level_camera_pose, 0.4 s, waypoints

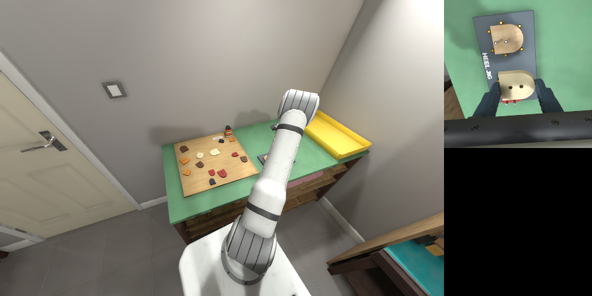R 368 645 683, 0 100 0, -33 0 94, 52. Base. Head -25 45. Camera 1578, 0 71 71, 100 0 0
R592661421500600500467500594052 B500500500 E500500

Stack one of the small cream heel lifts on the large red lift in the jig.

R600663420500600500466500594044
